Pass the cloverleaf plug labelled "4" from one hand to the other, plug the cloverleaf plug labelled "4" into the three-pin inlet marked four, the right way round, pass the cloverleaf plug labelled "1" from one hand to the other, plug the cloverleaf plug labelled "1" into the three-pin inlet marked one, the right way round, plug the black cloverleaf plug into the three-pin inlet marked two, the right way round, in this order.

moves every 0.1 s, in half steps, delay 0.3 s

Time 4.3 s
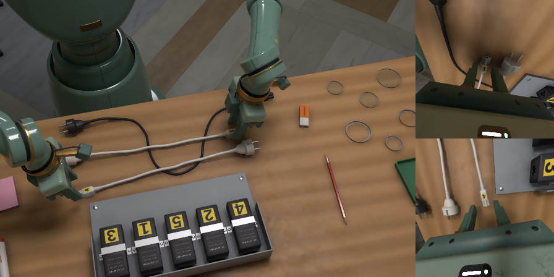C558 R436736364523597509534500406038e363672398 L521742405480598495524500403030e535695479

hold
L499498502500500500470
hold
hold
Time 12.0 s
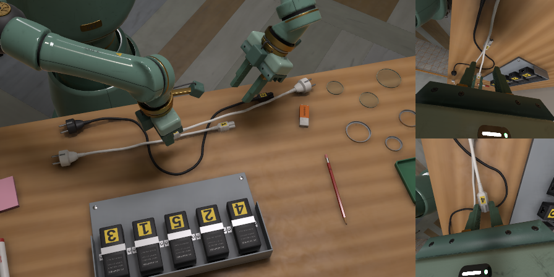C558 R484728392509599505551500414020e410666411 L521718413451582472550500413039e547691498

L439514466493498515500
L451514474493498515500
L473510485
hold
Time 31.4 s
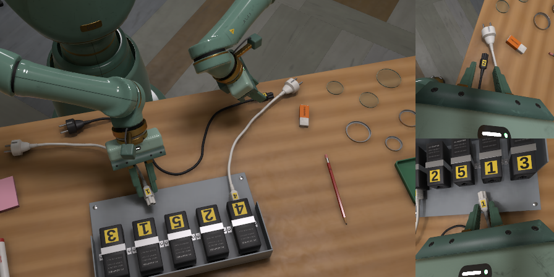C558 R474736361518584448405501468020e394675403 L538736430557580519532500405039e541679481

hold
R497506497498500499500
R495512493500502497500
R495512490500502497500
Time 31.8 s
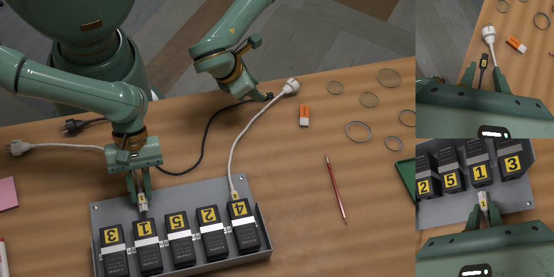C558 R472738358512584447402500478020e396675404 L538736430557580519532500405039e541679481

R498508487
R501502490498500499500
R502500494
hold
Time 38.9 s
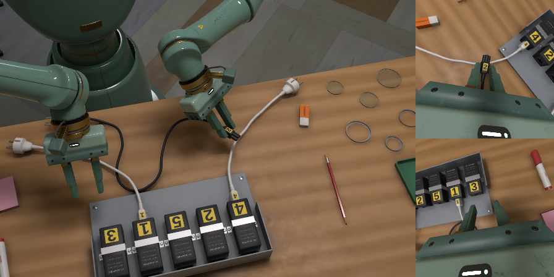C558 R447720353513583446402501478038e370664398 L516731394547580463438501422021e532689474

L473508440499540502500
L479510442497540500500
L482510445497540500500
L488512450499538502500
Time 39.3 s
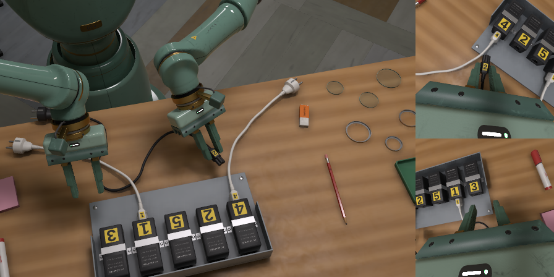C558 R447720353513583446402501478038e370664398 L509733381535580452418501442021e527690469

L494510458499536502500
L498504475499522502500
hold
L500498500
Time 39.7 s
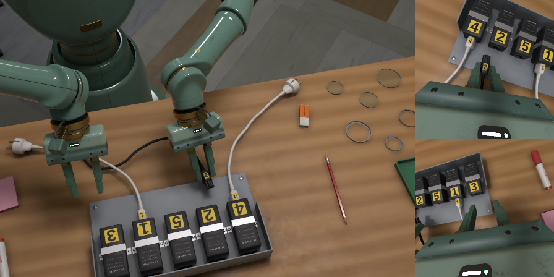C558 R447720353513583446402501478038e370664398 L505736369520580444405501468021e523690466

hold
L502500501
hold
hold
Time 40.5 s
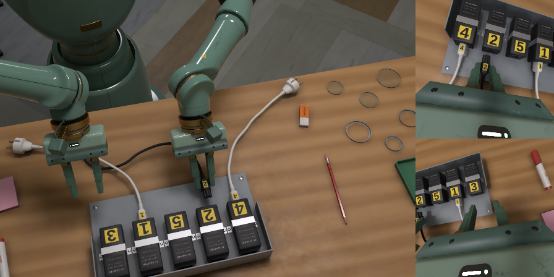C558 R447720353513583446402501478038e370664398 L504736365514580442403500477021e522690465

L502498501
hold
hold
hold
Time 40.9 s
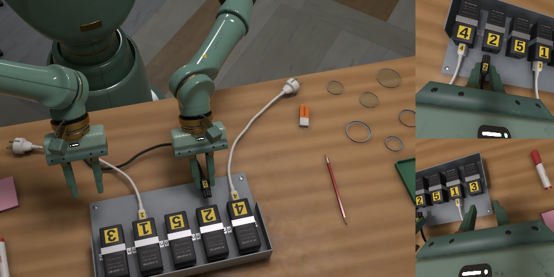C558 R447720353513583446402501478038e370664398 L504736365513580442402500478021e523690465

hold
hold
hold
hold
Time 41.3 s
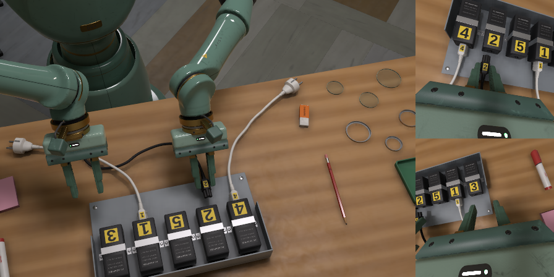C558 R447720353513583446402501478038e370664398 L505736365513580442402500478021e523690465

L492510493500500497500
L488520487
L489518485500500497500
L496512486501500498500
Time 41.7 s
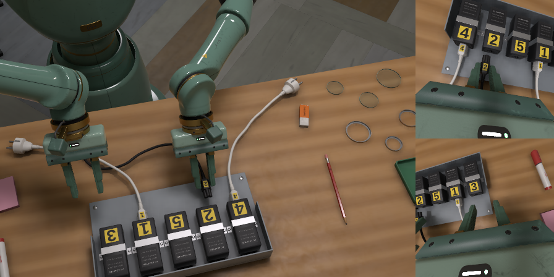C558 R447720353513583446402501478038e370664398 L505736365513580442402500478021e523690465

L501506490
L501500493
hold
hold
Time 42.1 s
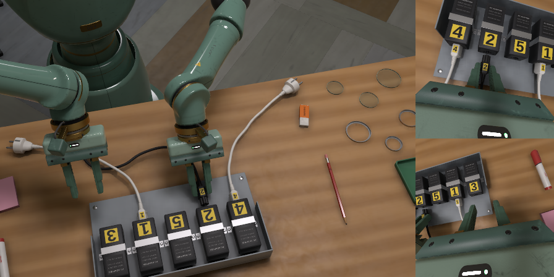C558 R447720353513583446402501478038e370664398 L503740362515580442402502478021e518691463

hold
hold
hold
hold
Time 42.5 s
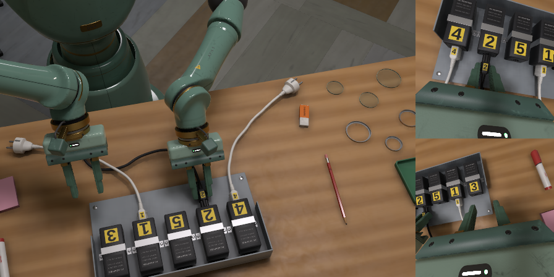C558 R447720353513583446402501478038e370664398 L503740361515580442402502478021e517691462

hold
hold
hold
hold
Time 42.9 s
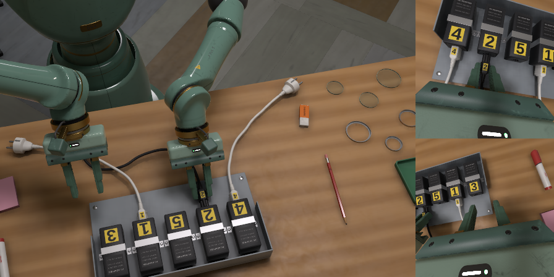C558 R447720353513583446402501478038e370664398 L503740361515580442402502478021e517691462

hold
hold
hold
hold
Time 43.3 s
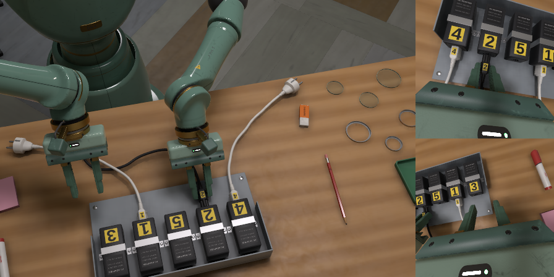C558 R447720353513583446402501478038e370664398 L503740361515580442402502478021e517691462

L500498500
L501498498
L501496496
L501496493
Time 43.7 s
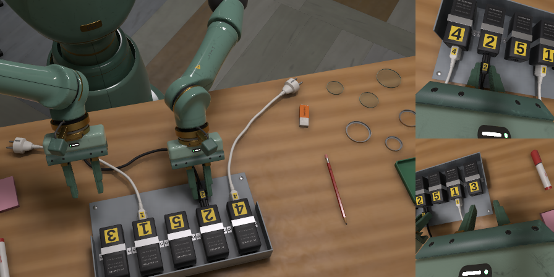C558 R447720353513583446402501478038e370664398 L503740361515580442402502478021e517691462

L502498489498500499500
L502498486
L504500483
L507500477
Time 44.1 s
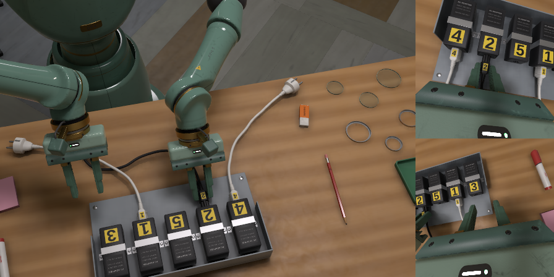C558 R447720353513583446402501478038e370664398 L503740360515580442402502478021e516690461

L505502478
L507500477
L505500478
R501502498 L505500485
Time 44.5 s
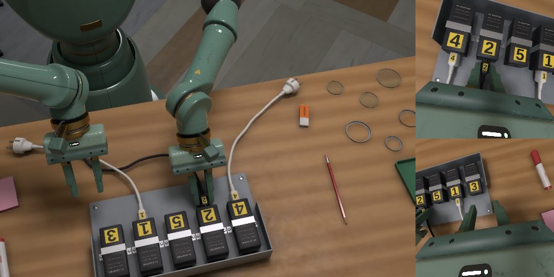C558 R447720353513583446402501478038e370664398 L504741358515581443402502478021e513690459

L502498494
L500496503
L499496504
R499498502
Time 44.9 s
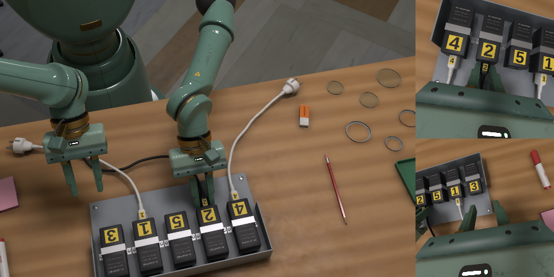C558 R447720354513583446402501478038e370664398 L504741356515581444403502478021e510689458

L499496502
hold
R499498502
hold
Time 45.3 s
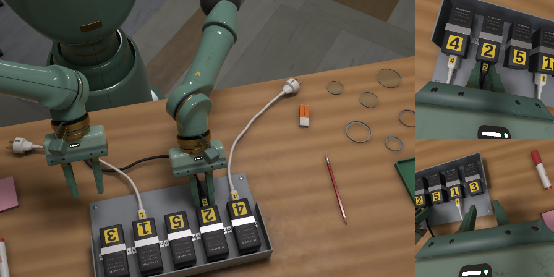C558 R447720353513583446402501478038e370664398 L504740356515580442403502478021e513690459

hold
hold
L499496504500502500518
hold
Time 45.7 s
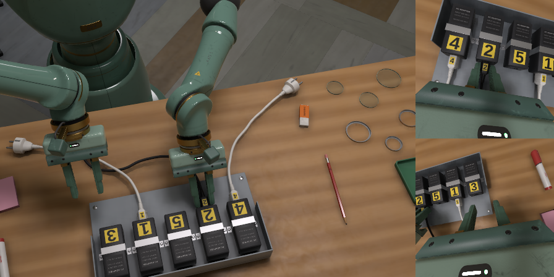C558 R447720353513583446402501478038e370664398 L504740356515580442403502478021e513690459

R500498503
hold
R499500504 L500496500
R493498520503500500500 L502476507
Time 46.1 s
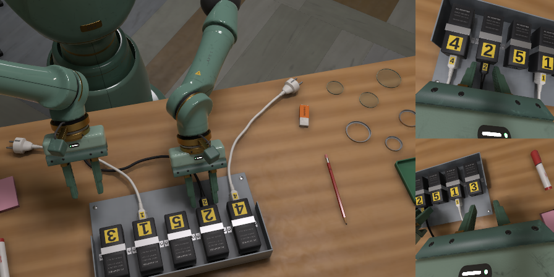C558 R447720353513583446402501478038e370664398 L504740357515580442402502479039e513690459

R489498541504500501497 L505450515
R485498558506500502500 L518434526
R482500567509502502500 L532430533
R480500575509502502500 L552432537
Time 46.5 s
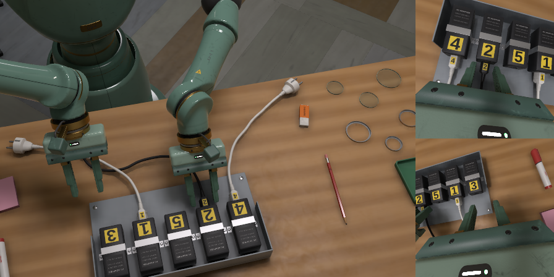C558 R447720355513584447402501478038e369663398 L504738357515580442402502479039e514689459

R476502583510500503500 L565436540
R475504587512500505500 L576446544
R477506585513500503497 L582456546e555476547
R477508585513500503497 L587464543
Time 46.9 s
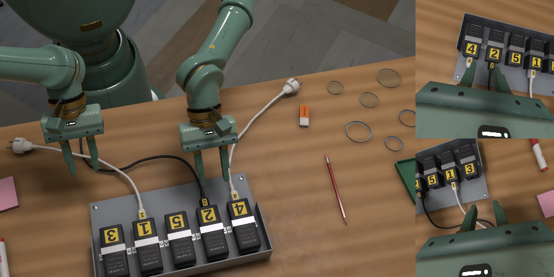C558 R443720368512586451402502479035e365662398 L511724363515580442402502479039e524684465

R475508587515500505500 L588466542
R478512587515500505500 L590474543
R478516584517500504500 L590478543
R479522577517500504500 L588482542
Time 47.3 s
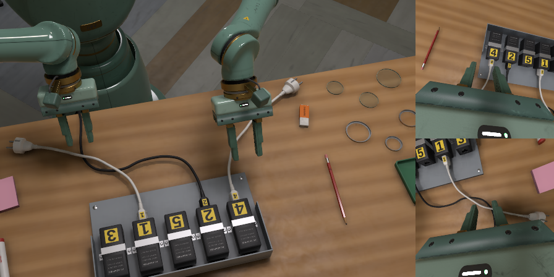C558 R438722386510590458402501478032e362660398 L528715372515580442402502479039e536680474

R480526570519500506500 L585484539
R485530558519500506500 L579488534
R488534548520500504500 L569492530
R491538532520500504500 L560492525
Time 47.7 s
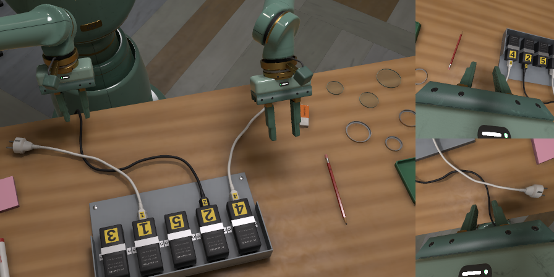C558 R434725403508595468402501478032e361662398 L547710381515580442402502479039e543678484

R494536519517498504500 L550494522
R498522509510500503500 L528496513
hold
hold
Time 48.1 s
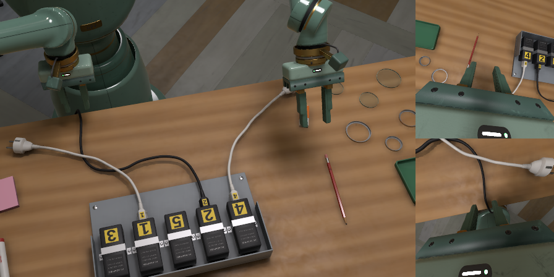C558 R431732413505598482402501478032e361668398 L562708387514580442402502479039e547677490

hold
hold
hold
hold
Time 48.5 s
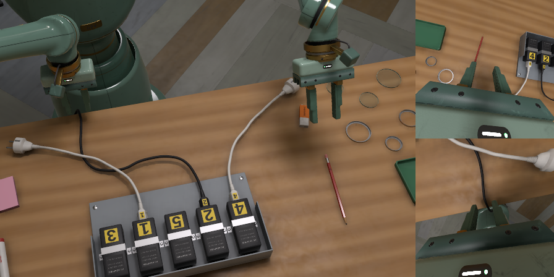C558 R431735414503599487402500478032e361670398 L566708389515580442402502479039e547677491

R500520497500500500494e503504500
R500540494500498500492
R500542494 L500498500
R500530497500500500500
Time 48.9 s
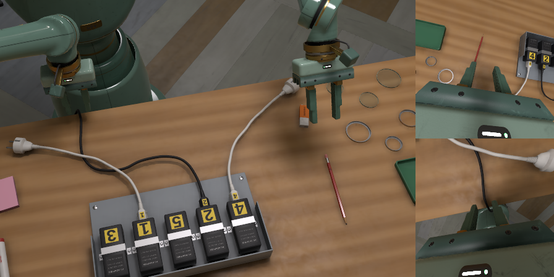C558 R431735414503599487402500478032e361670398 L566708389515580442402502479039e547677491

R500516500
hold
hold
R500500500500500500476
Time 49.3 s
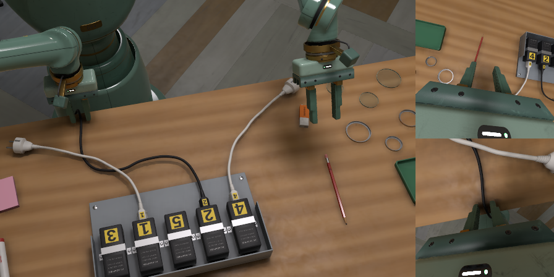C558 R431743413503599487403500478024e362674398 L566708389515580442402502479039e547677491

hold
hold
R499498502
hold
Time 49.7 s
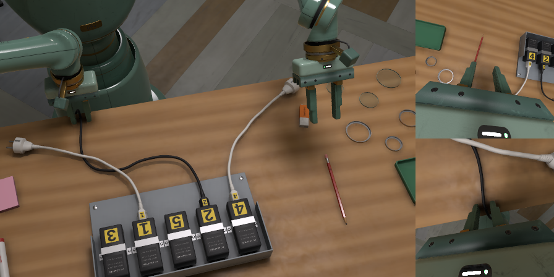C558 R431744413503599487403500478019e362674398 L566708389515580442402502479039e547677491

hold
R503498503503502500500
R521492510513508503500
R540486518525514505500
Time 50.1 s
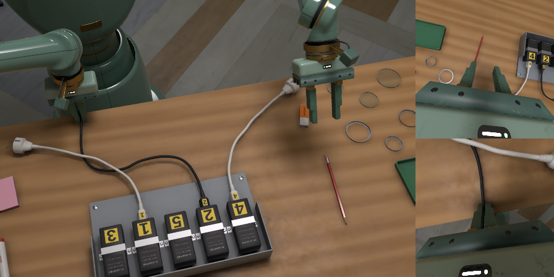C558 R431744413503599487403500478005e362674398 L566708389515580442402502479039e547677491

R553482524529520503500
R559478524530524502500
R560468522526528501500
R560462520524530500500
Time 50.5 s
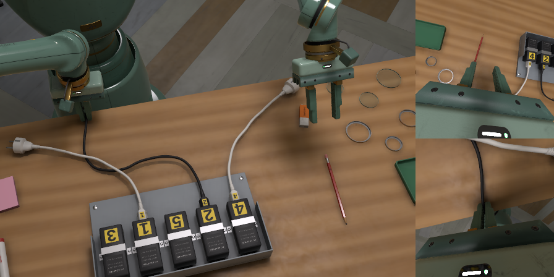C558 R435743415500600496401499483005e366675398 L566708389515580442402502479039e547677491

R557454517520532499500
R555448513518534497500
R552442507514534496500
R550440503512534495500
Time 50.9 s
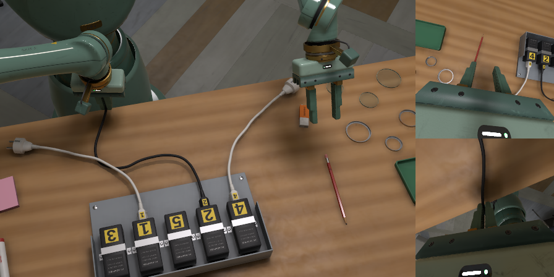C558 R448737420500599516400500503005e376677399 L566708389515580442402502479039e547677491

R547438501511536496500
R544438498511536496500
R542440494510536495500
R539442489507538495500
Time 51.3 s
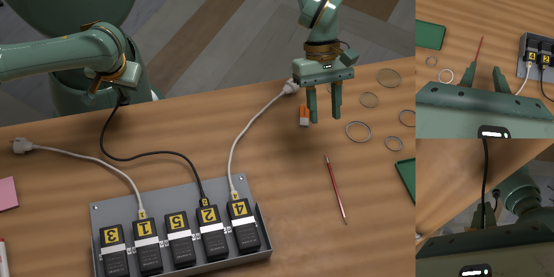C558 R459725421508596527404500528005e383676400 L566708389515580442402502479039e547677491

R537444487505538494500
R537448484505538494500
R536456483504538495500
R534462482504538495500
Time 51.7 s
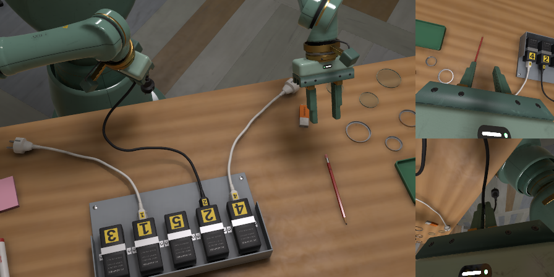C558 R468712420518594530415499553005e387673401 L566708389515580442402502479039e547677491

R534466479502538494500
R531472476502538494500
R532484475502538494500
R531494476502538494500
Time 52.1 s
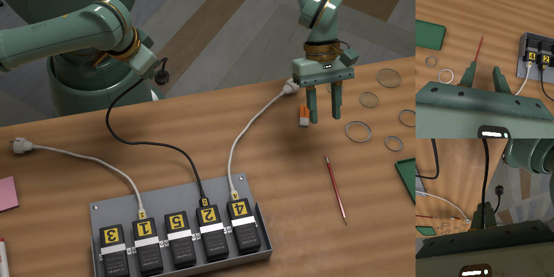C558 R476703416529592527433499574005e390671402 L566708389515580442402502479039e547677491

R529506475501538496500
R525512477500534497500
R516510485500520497500
hold
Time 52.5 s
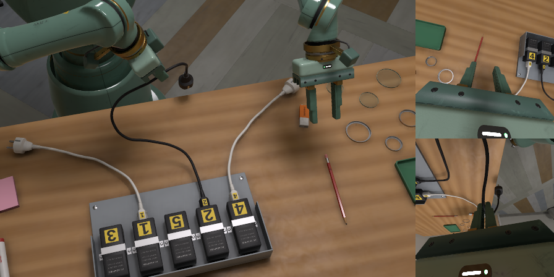C558 R483699411539590519457499590005e393671403 L566708389515580442402502479039e547677491

R498498499498502499500
hold
hold
hold
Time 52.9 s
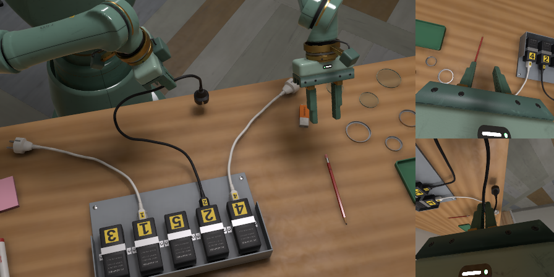C558 R487701407543589513472499596005e394673403 L566708389515580442402502479039e547677491

hold
hold
hold
hold
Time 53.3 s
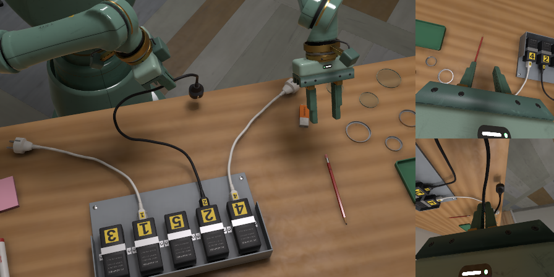C558 R487701407543589513472500596005e394673403 L566708389515580442402502479039e547677491

hold
hold
hold
hold
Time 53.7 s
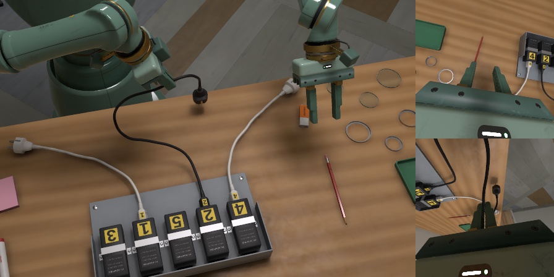C558 R487701407543589513472500596005e394673403 L566708389515580442402502479039e547677491

hold
hold
hold
hold
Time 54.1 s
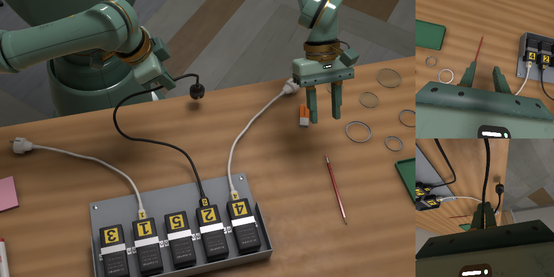C558 R487701407543589513472500596005e394673403 L566708389515580442402502479039e547677491

hold
hold
R521492503501508496500
R544488501502516489500
